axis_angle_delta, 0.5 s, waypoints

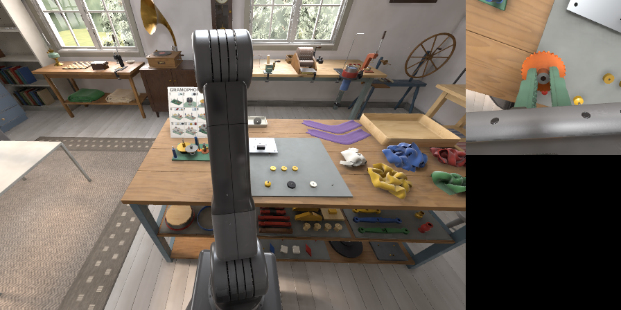R 596 34 189, 0 0 -100, 46 -89 0, 15. Base. Head 3 41. Camera -84 4 679, 75 3 -66, 5 -100 0

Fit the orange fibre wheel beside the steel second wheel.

position: 9.2 16.4 3.2; rotation: 0.27 -0.28 -0.92 1.1; gripper: 0.0
base: 0.0 0.0 0.0
head: -0.1 0.0
